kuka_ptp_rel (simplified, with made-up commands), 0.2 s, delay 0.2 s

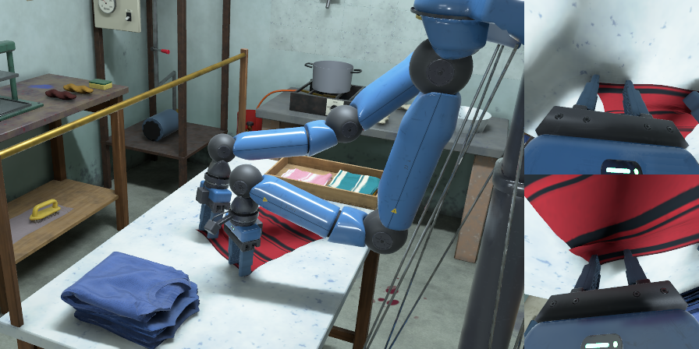R joints -31 44 41 7 -76 -22, 601 132 17, 7 18 -98, -79 61 5, 44. L joints 6 3 105 2 -106 -134, 458 248 15, 5 -3 -100, 78 -62 5, 44. Torso joints 670. Base. Camera -20 1340 759, 34 -86 -39, -92 -39 5

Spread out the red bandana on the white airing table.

R: PTP_REL {A1 0.16, A2 -0.21, A3 0.17, A4 0.69, A5 1.11, A6 -1.51}
R: GRIP(43.9)
L: PTP_REL {A1 0.00, A2 0.02, A3 -0.04, A4 0.15, A5 0.07, A6 1.14}
L: GRIP(44.3)
